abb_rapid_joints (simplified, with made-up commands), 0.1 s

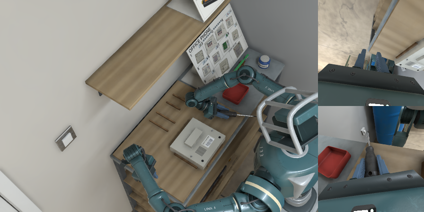R joints 94 11 -132 63 128 -114 12, 405 -201 36, -74 -42 -52, -49 87 -1, 33. L joints 103 52 -101 78 -70 107 37, 462 336 148, -33 -6 -94, 16 -99 0, 30. Torso joints 367. Base. Camera -26 770 1639, 38 -42 -82, -81 -59 -8
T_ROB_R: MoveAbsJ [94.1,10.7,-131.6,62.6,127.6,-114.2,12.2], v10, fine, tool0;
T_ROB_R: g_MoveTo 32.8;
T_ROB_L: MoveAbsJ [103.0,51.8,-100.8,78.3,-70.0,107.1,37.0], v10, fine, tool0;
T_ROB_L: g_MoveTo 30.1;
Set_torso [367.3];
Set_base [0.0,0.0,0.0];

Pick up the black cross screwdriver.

T_ROB_R: MoveAbsJ [97.7,11.7,-130.9,67.0,126.8,-114.3,11.9], v200, fine, tool0;
T_ROB_R: g_MoveTo 0.0;
T_ROB_L: MoveAbsJ [103.0,51.9,-100.8,78.4,-70.0,107.1,37.0], v10, fine, tool0;
Set_base [0.0,-0.1,0.0];
